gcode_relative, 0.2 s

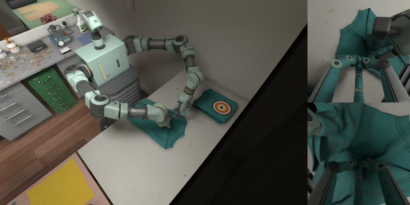R 567 35 28, -12 34 -93, 33 -87 -36, 2, tips 0 -11 144, 7 4 143, -7 4 143. L 603 111 89, 0 -46 -89, -26 -86 45, 1, tips 0 10 144, 7 -4 143, -7 -4 143. Base. Camera 932 -343 901, -48 39 -78, 68 73 -6

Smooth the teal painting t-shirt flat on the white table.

T1 G91 G1 X0.0 Y-0.2 Z0.9 A-0.2 B-0.1 C0.0 S25.2
T1 M100 (thumb) 0.0 -7.4 2.3
T1 M100 (index) 8.5 4.9 3.0
T1 M100 (middle) -8.9 4.9 2.8
T2 G91 G1 X0.0 Y0.0 Z0.0 A0.0 B0.0 C0.0 S25.6
